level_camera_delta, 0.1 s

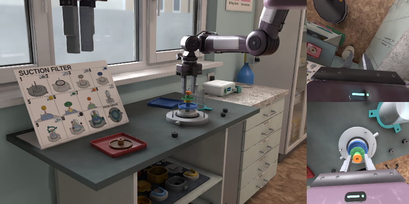R 158 300 1362, 0 100 0, 86 0 52, 38. L -122 40 533, 0 100 0, -37 0 -93, 30. Base. Camera 438, 0 25 97, 100 -1 0

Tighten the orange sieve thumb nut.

R500500500500500500477 L500500500 B500500500
